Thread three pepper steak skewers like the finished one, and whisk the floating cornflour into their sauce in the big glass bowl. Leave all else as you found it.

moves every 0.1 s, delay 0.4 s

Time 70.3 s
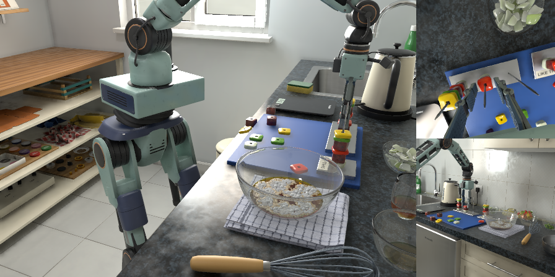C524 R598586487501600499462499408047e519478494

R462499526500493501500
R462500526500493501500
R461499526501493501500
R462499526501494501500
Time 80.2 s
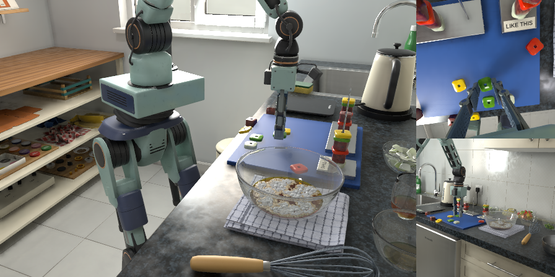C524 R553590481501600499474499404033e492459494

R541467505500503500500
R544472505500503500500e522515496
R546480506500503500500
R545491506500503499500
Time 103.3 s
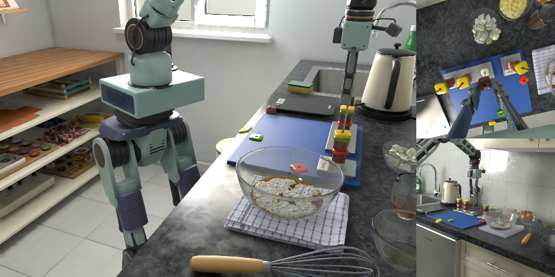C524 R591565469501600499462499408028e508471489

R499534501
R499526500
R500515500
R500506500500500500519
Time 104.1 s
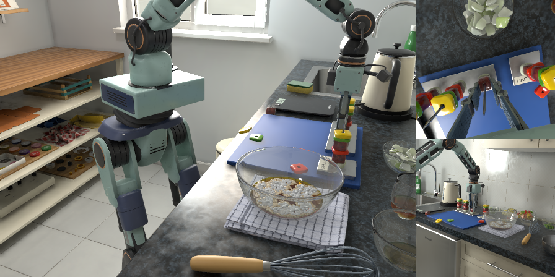C524 R591591470501600499462499408028e514479485

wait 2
R488494505
R475489508500501500500
R466488503500506500500
R465491494501513500500
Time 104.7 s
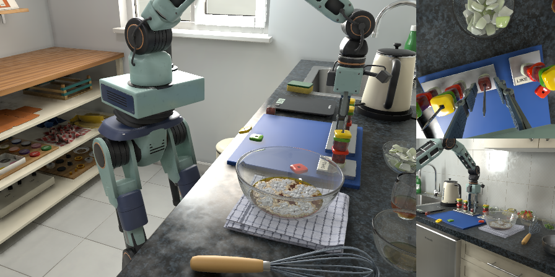C524 R591591470501600499462499408047e515479485

R470495479501520500500
R475497468500526501500e485494493
R477499463501529501500e488498491
R477499461501530500500e490498493
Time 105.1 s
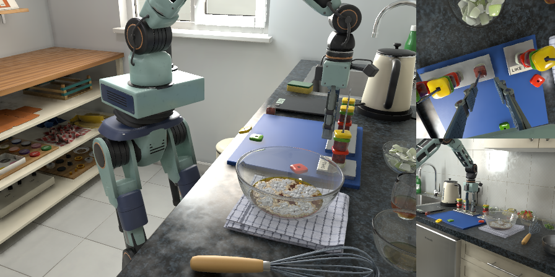C524 R581587471501600499458499409047e508472487

R478498462500529500500e491498494
R478499464500527500500
R481504468500523501500
R485508475500517501500
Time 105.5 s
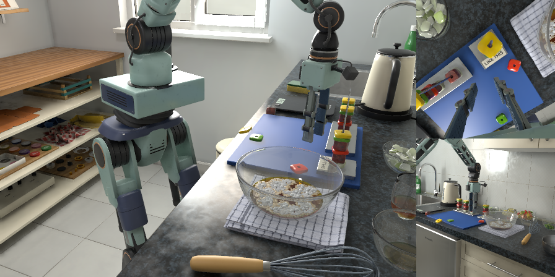C524 R569586459501600499428500431047e500468486

R492508487499509500500
R497505495
hold
hold
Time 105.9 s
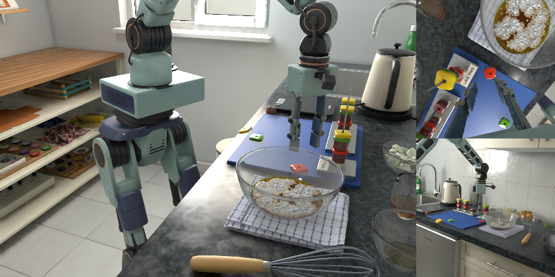C524 R559586444501600500406501465047e497468482

hold
hold
hold
R501510500
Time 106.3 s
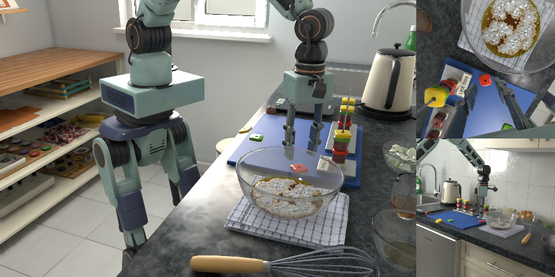C524 R557588440501600499404501473047e497469481

R501520500500499500500
R500523501
R500519500500499500483
R499511500
R500503500
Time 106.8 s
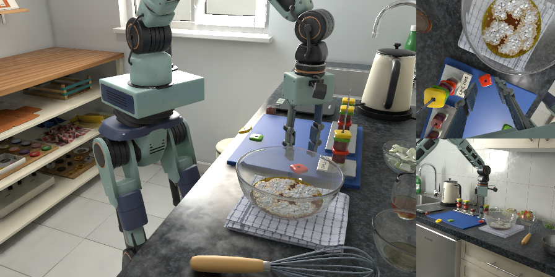C524 R557590440501600499404501473047e497469481

hold
R501499501
R501486501
R502471502500499500500
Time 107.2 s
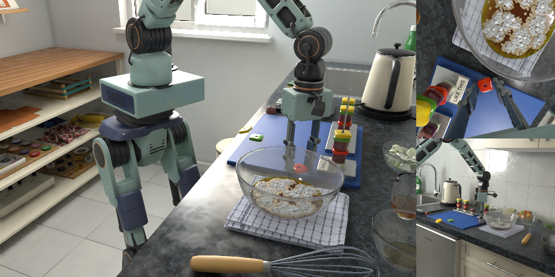C524 R557598440501600499404500472035e500473478

R507460506500492500500
R513458511500485500500
R517459514500481500500
R519458516500479500500
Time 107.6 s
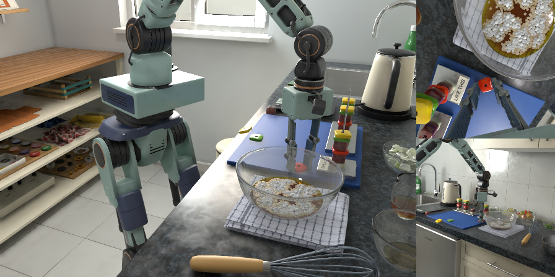C524 R558595440501600499404500471033e499472479

R520459516500479501500
R521463517500479501500
R527473522500478500500
R532485528501478500500
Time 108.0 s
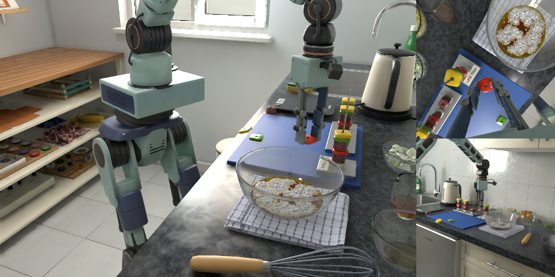C524 R561580444501600499410501457033e496466485

R536495531501478500500e518511499
R535500530500480500500e520513499
R532502527500484500500
R527502523500488500500
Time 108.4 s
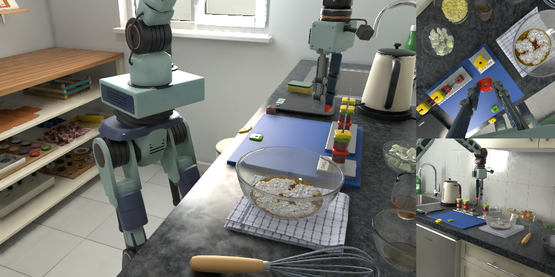C524 R572561453501600499431500427033e496464489

R516503513500493499500
R505503504500498499500
R499503500
hold
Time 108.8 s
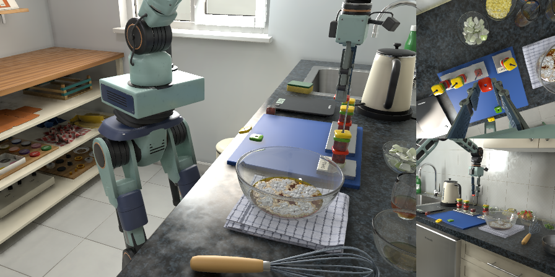C524 R588560466500600499456500410033e506470489

R500501500
hold
hold
R501505499
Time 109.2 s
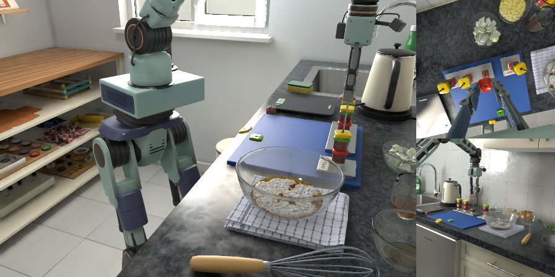C524 R592562469501600499462500408033e508471489

R502511498
R502516499
R501521500
R500531500
R500539500
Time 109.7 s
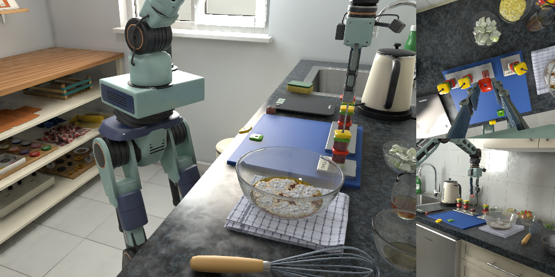C524 R592563469501600499462500408033e509472489

R500538500
R500530500
R499517500
R500506500500500500515
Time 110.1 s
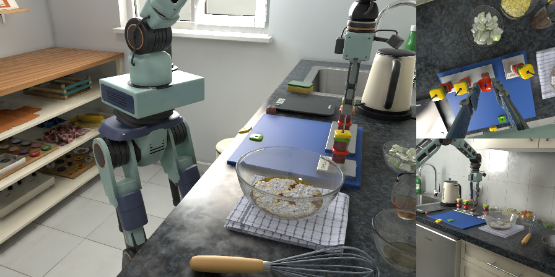C524 R593572469501600499462500408033e511475488

R500502500
hold
hold
hold
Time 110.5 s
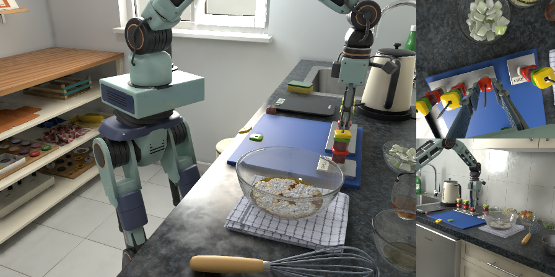C524 R593585469501600499462500408033e514479486

hold
R486497505
R473495513499501500500
R469495522498506499500
R471498532496512499500
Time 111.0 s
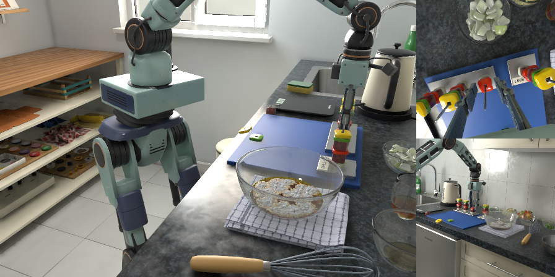C524 R593586469501600499462500408048e515479486

R477501540494518498500
R483501545492523498500e494480538
R486501547491526498500e498485540
R487501547491527498500
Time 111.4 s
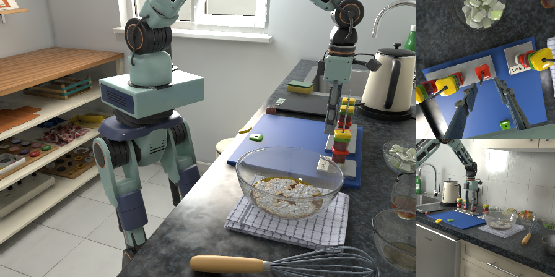C524 R583585474502600498458499409048e508471490

R487501546491526497500
R486501547491526497500
R486501546492526497500
R486501547492526497500
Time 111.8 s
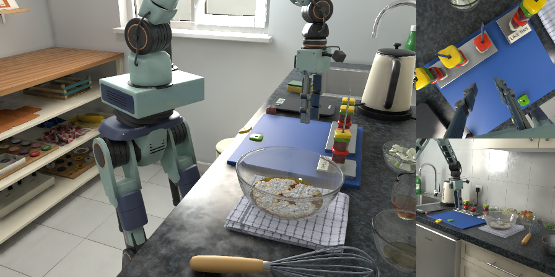C524 R575585493503599486431492428048e505461506

R486501547491526498500
R487501547491526497500
R487501547492526497500
R486501545492525497500
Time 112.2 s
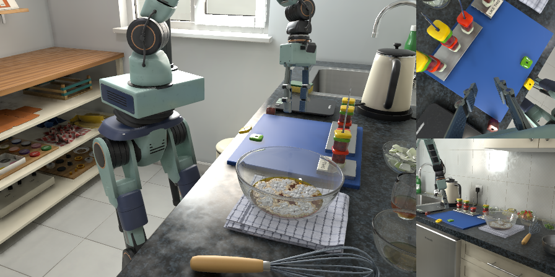C524 R570585511500597474411489457048e506459524

R487505538493521498500
R489509528495516498500
R493509514497509499500
R497505504
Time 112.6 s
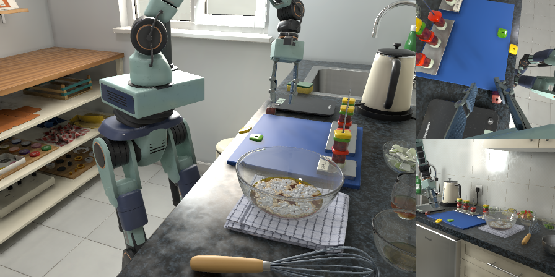C524 R564586535491592462400491501048e510463538

hold
R500501499501500500500
hold
hold
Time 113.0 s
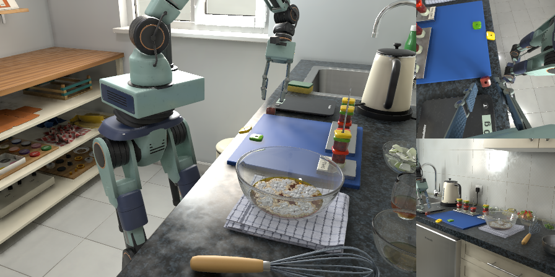C524 R559589548484589457404495526048e513468548

R499507497501502498500
R498515493501505497500
R498521490e508506496
R497522490500501499477
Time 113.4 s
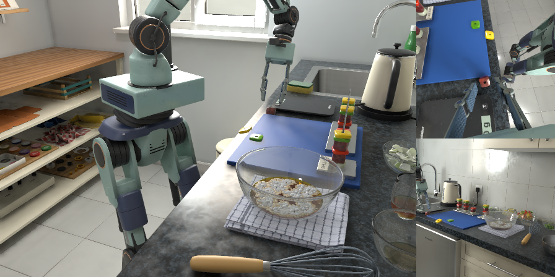C524 R559589548483589458404494526048e514468548

R497514493
R499504498
hold
R501497501
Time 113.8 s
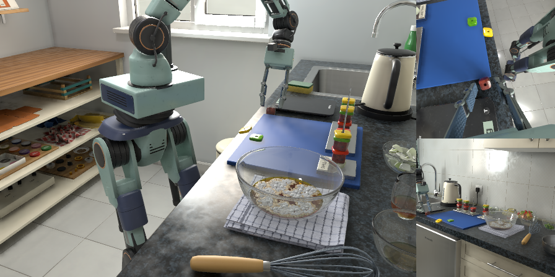C524 R558595545484590459405497531048e515469547

R503484504
R507470504501498500500
R512468489504489502500
R518471470506480503500
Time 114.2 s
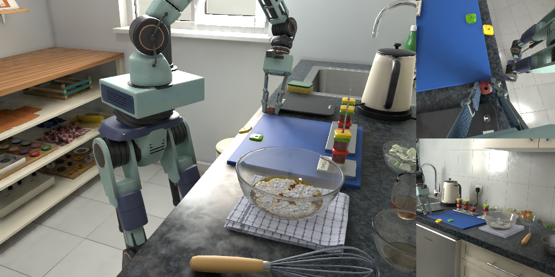C524 R558599544484590459405497531028e517470547

R519476459508476503500
R519478457508475503500
R519478455508475503500
R520478455507475503500
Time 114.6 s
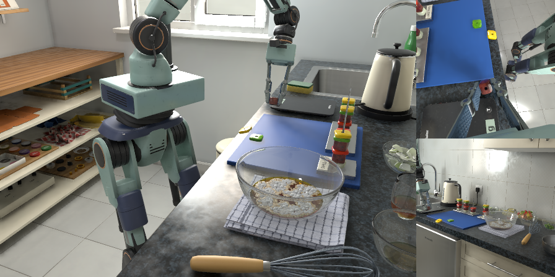C524 R561588543487591460403496523028e512465543

R520478456507475503500
R519479457507475503500
R519479456508475503500
R519479456508475503500
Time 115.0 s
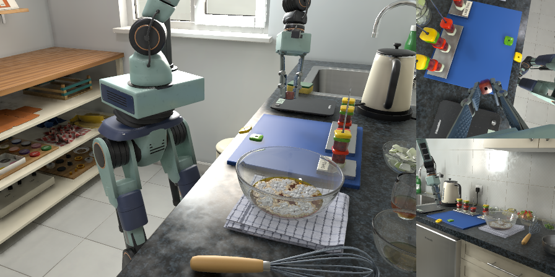C524 R569578524496595468401491486028e504459530

R520479456508475503500
R520480456507475503500
R520486455507475503500
R521492455508475503500
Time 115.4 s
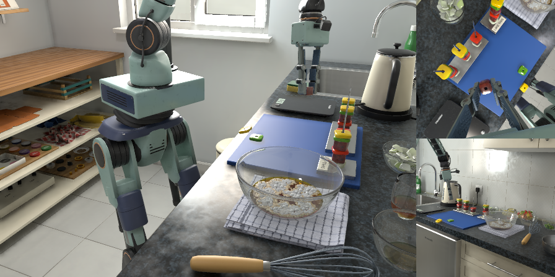C524 R577568504502598479414490449028e500457518

R520498457507478502500
R518501463505483501500
R510503479502491500500
R503504494
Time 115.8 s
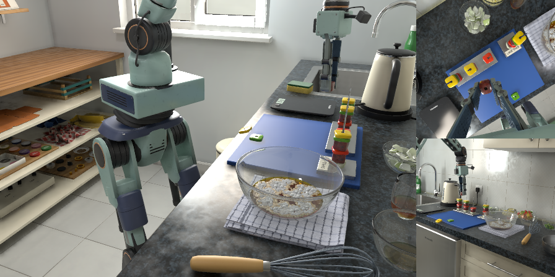C524 R586560484502600491440494420028e503461505

R500502501
R500502501499500500500
hold
hold
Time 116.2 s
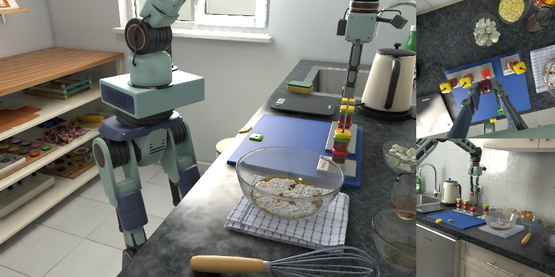C524 R593560469501600500461500408028e510471493

hold
R501505499
R501510498
R501514498
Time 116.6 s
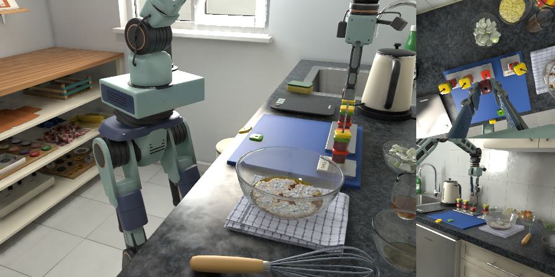C524 R593561469501600499462499408028e510471493

R500517499
R500527500
R500536500
R500535501e506511491
